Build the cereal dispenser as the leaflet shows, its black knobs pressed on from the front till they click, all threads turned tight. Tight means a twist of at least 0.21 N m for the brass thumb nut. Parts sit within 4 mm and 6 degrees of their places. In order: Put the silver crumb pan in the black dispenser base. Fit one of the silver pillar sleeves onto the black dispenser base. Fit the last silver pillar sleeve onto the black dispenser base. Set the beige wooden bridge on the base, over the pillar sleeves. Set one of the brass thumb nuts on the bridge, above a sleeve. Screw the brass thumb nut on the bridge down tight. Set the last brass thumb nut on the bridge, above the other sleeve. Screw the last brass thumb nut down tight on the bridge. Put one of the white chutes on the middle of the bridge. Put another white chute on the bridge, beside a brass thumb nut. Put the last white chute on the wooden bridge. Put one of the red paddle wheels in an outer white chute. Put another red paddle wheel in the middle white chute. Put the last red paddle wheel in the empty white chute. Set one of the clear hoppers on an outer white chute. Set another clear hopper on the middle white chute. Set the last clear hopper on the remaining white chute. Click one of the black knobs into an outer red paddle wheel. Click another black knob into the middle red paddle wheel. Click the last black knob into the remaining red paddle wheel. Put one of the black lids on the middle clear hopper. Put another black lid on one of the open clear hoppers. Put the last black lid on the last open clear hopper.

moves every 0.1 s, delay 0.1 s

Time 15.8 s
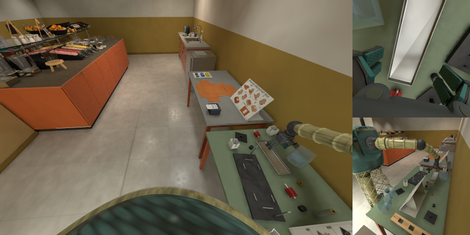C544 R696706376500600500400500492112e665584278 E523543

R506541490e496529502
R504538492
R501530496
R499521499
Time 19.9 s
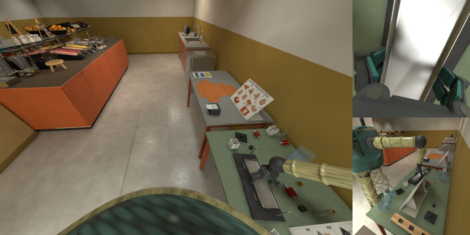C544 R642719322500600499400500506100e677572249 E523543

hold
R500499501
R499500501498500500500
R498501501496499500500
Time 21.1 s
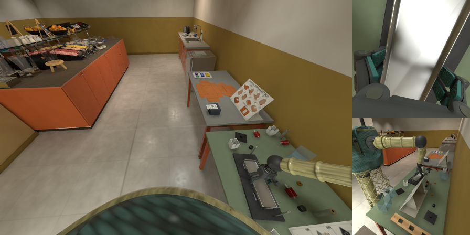C544 R641721322500600495400500506100e676573253 E523543

hold
hold
hold
R500497500
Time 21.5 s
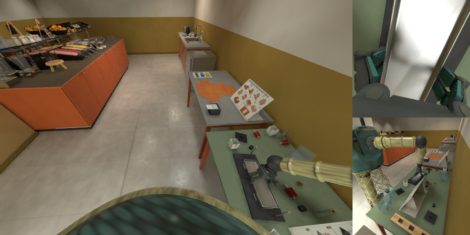C544 R641721322500600495400500506100e676573254 E523543

R500495500
R499495500
R499498499499499501500
R500501500
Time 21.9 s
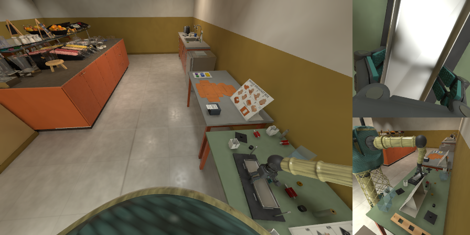C544 R641720322500600495400500506100e676572253 E523543

R500503500
R499503500
R499502500
R499501501
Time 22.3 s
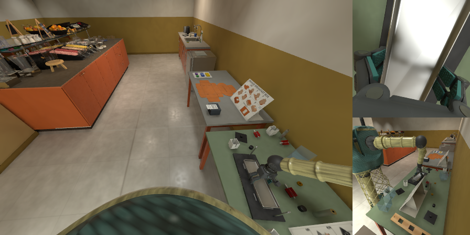C544 R642721322499600494400499505100e676573254 E523543

R500501501
R500501502
R500500502
R499499502
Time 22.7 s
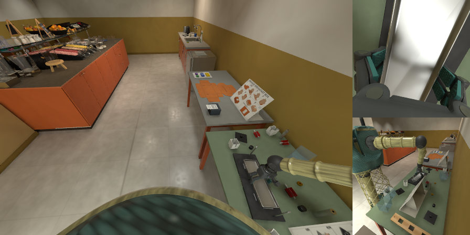C544 R642722323499600495400499505100e676574254 E523543

R499499502
R500499502
R500499502
R500499502
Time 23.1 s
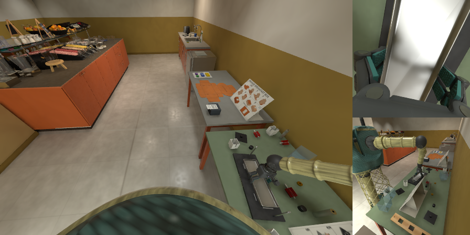C544 R642722324499600494400499505100e676574255 E523543

R499499502
R499499502
R500499500
R500499500
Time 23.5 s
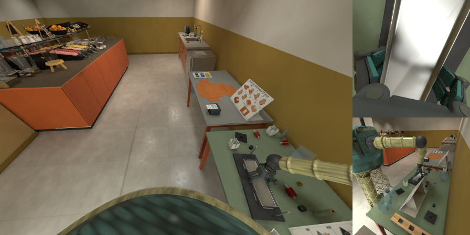C544 R642722324499600494400499505100e675574256 E523543

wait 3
R499499500
hold
R499501500501500499500
R498503500
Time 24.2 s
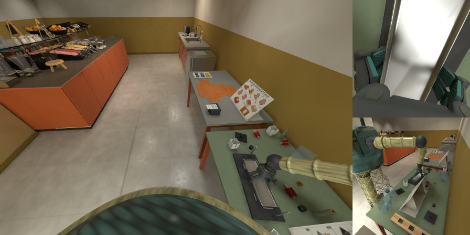C544 R642722324499600494400499505100e675574256 E523543

R499503499501500499500
R499503499
R499499500
hold
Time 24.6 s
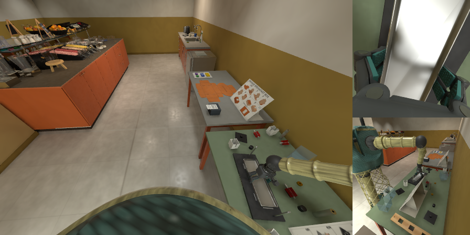C544 R642722324500600496400501505100e676574256 E523543

hold
hold
hold
hold
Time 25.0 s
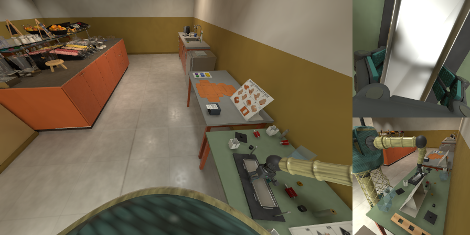C544 R642722324500600496400500505100e675573256 E523543

R500499500
R500499500498500501500
R500499500
R500500500
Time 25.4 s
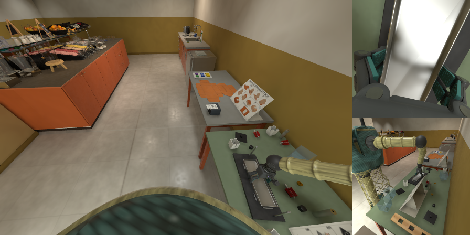C544 R642722324499600495400499505100e675574256 E523543

R500502499
R500502499500500500500
R500499500
hold
hold
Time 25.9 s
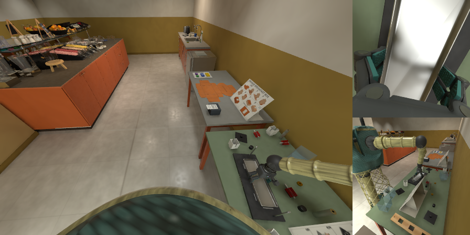C544 R642722324499600495400499505100e676574255 E523543

hold
hold
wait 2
R500499500500501500500
R500498500498501500500
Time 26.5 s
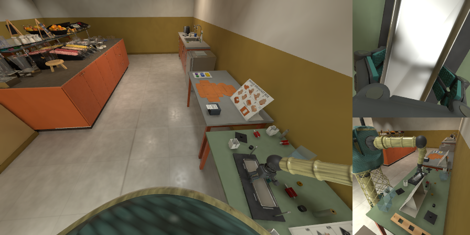C544 R642722324499600495400499505100e675574255 E523543

R499499500
R499501500500500500500
R500502499502500499500
R500501499
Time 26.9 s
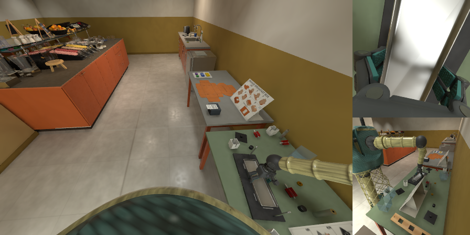C544 R642723324499600494400499506100e675574256 E523543

R499502500502500500500
R499504500
hold
R500499500500500501500
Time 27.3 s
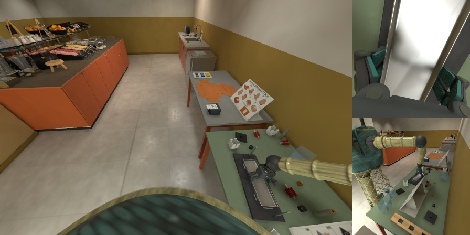C544 R642723324500600495400501506100e675574257 E523543

hold
hold
hold
hold
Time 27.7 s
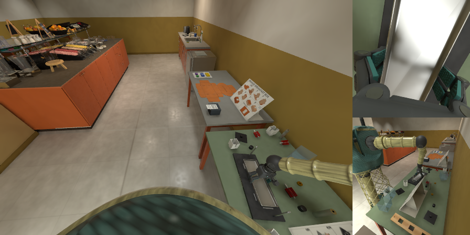C544 R642723324499600495400500506100e675573256 E523543

hold
R499497500501501500500
R499494500
R499491500
R499490500
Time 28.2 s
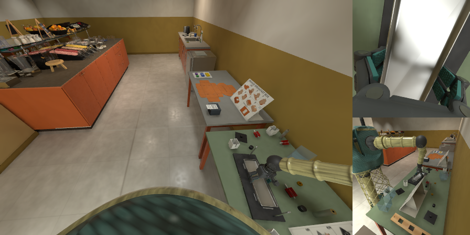C544 R642722324499600496400500507100e675573255 E523543

R499493499
hold
R499499499
hold
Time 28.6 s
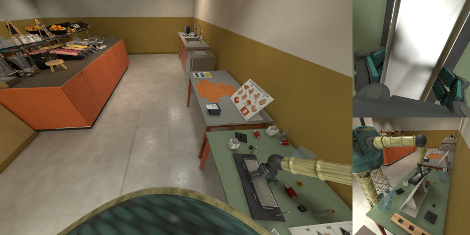C544 R642720324499600496400500507100e676571254 E523543

R499499500501500499500
hold
R499498500500500500500
hold
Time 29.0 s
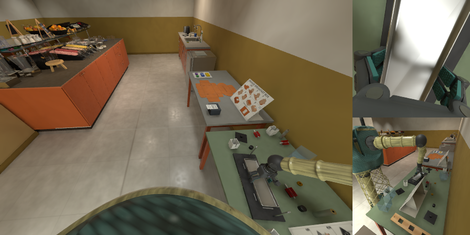C544 R642720323500600497400500507100e676571254 E523543

hold
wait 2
R500499499
hold
hold
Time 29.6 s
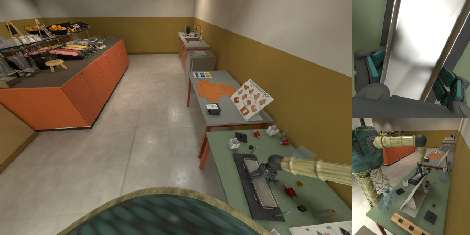C544 R642720323500600497400500507100e676571254 E523543

hold
R499500500
R498501501
hold
hold
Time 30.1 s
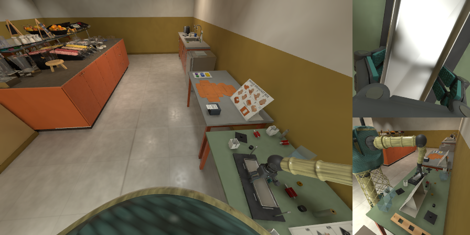C544 R641720324500600497400500507100e676571255 E523543

hold
R500499498
R500500496498499500500
R499501496497499500500
R499502498498500500500
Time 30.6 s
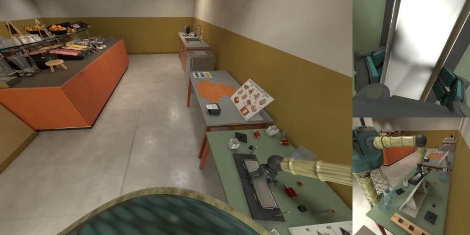C544 R642720323500600495400500506100e676571255 E523543

R499503500
R499503500
R499502500
R500501501
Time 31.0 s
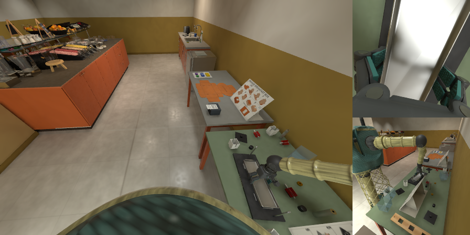C544 R641722322500600494400500506100e675572256 E523543

R500500502
R499499502
R499499502
R500499502
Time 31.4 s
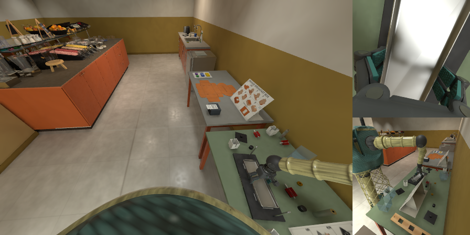C544 R641723323500600494400500506100e675572257 E523543

R500499502e501503498
R499499502
R500499501
R500499502
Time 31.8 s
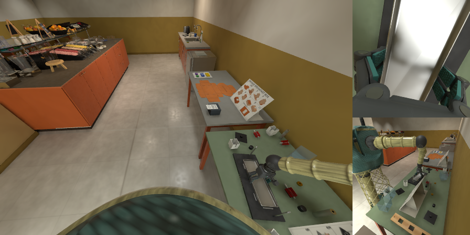C544 R642723324500600494400500506100e675574257 E523543

R499498502
R499499500
hold
hold
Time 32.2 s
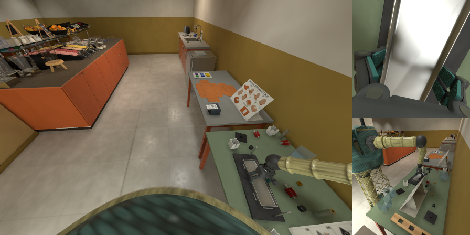C544 R642723324500600494400500506100e675574257 E523543

hold
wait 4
R499500500501500500500
R499502500502500500500
R500502499
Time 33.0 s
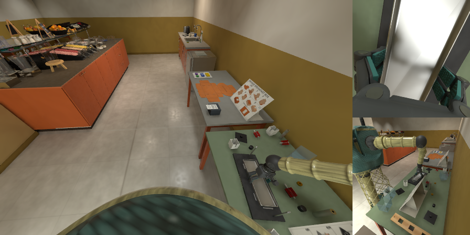C544 R642723324500600495400500506100e675574257 E523543

R500502500501500500500
R499502500
R499499500
hold
